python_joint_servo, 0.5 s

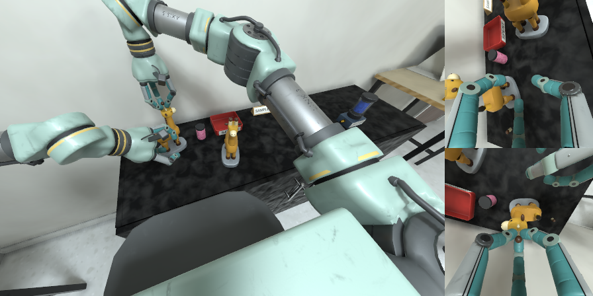R joints 103 0 -85 56 -128 129 113, 569 23 205, -2 -1 -100, 21 98 -1, 6, tips 0 -12 146, 9 5 146, -9 5 146. L joints 99 42 -99 135 -133 60 -77, 440 32 130, 36 -56 -75, -92 -33 -20, 50, tips 0 33 146, 29 -17 146, -28 -17 147. Torso joints 273. Base. Camera 98 -24 503, 60 -21 -78, -33 -95 0
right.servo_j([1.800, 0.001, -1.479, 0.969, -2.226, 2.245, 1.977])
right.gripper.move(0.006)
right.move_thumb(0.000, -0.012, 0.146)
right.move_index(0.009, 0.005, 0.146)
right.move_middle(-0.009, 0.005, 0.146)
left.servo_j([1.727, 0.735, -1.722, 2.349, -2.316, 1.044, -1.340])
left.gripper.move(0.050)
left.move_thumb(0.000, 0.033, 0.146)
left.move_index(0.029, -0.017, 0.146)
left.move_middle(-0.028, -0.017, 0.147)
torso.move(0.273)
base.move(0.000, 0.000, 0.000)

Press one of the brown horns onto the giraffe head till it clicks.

right.servo_j([1.839, 0.017, -1.464, 0.981, -2.213, 2.257, 1.969])
right.gripper.move(0.013)
right.move_thumb(0.000, -0.016, 0.146)
right.move_index(0.013, 0.007, 0.146)
right.move_middle(-0.013, 0.007, 0.146)
left.servo_j([1.563, 0.920, -1.632, 2.288, -2.495, 1.035, -1.045])
left.move_middle(-0.029, -0.017, 0.147)
